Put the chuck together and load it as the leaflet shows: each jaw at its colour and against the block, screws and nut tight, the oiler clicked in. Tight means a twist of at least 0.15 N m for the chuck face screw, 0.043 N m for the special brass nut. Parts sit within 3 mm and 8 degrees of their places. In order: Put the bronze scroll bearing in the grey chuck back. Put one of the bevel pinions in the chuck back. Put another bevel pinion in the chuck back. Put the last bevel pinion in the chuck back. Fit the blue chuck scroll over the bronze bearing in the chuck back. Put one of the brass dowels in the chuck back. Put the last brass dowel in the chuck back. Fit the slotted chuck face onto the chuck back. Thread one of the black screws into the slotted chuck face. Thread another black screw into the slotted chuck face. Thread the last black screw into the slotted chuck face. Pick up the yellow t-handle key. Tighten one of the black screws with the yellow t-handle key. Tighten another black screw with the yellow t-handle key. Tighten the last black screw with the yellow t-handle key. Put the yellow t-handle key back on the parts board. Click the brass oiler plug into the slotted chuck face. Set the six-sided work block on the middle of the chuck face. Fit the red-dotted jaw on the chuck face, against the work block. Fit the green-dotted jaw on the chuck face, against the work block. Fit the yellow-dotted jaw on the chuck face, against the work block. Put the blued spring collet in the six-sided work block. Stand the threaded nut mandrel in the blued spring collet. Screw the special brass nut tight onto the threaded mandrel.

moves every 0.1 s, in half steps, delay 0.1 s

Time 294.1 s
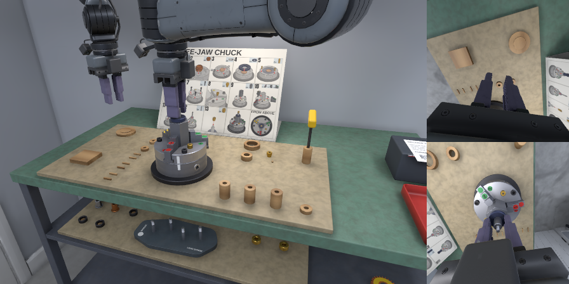C526 R474553407500600500469500405026e528495341 L423556445500600500568500573024e370435434

R500458500
R503450503500498500500
R505452502498490501504
R521472505497464499500
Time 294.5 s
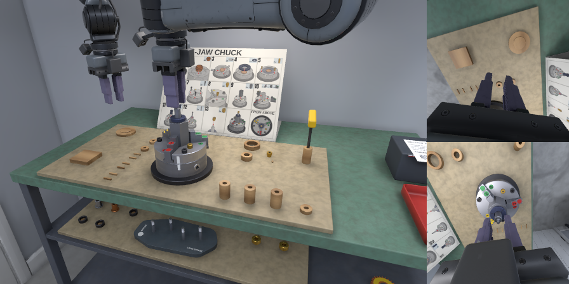C526 R474544407500600501470501405026e534494347 L423556445500600500568500573024e370435434

R537494510499436498500
R547506513500418500500
R550510516500408500500
R555514517500404500500
